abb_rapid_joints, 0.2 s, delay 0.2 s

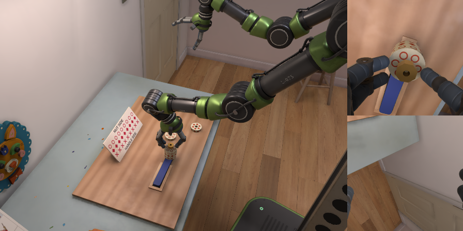R joints -5 38 72 0 -109 0, 768 -155 366, 65 6 -76, 75 8 65, 126, tips 0 -75 146, 12 74 147, -12 74 147. L joints 8 29 45 14 -110 22, 549 259 107, 1 1 -100, -88 -48 -1, 38, tips 0 28 145, 12 -28 147, -12 -28 146. Torso joints 836. Base. Camera 57 984 1083, 41 -61 -68, -81 -58 3
T_ROB_R: MoveAbsJ [-5.5,37.6,72.0,0.0,-108.5,-0.3], vmax, fine, tool0;
T_ROB_R: g_MoveTo 126.1;
T_ROB_R: Set_thumb [0.0,-74.9,145.6];
T_ROB_R: Set_index [11.5,73.6,146.7];
T_ROB_R: Set_middle [-11.5,73.7,146.7];
T_ROB_L: MoveAbsJ [7.7,28.5,45.0,14.0,-110.1,21.6], vmax, fine, tool0;
T_ROB_L: g_MoveTo 38.3;
T_ROB_L: Set_thumb [0.0,27.9,145.0];
T_ROB_L: Set_index [11.5,-27.5,146.8];
T_ROB_L: Set_middle [-11.5,-27.5,146.4];
Set_torso [835.9];
Set_base [0.0,0.0,0.0];

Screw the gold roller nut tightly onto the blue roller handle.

T_ROB_R: MoveAbsJ [-5.5,37.6,71.9,-0.1,-108.5,-0.3], vmax, fine, tool0;
T_ROB_L: MoveAbsJ [13.0,17.3,62.2,38.5,-90.4,72.4], vmax, fine, tool0;
T_ROB_L: g_MoveTo 35.2;
T_ROB_L: Set_thumb [0.0,25.9,145.0];
T_ROB_L: Set_index [11.5,-24.5,146.8];
T_ROB_L: Set_middle [-11.5,-24.5,146.4];
Set_base [0.1,0.0,0.0];
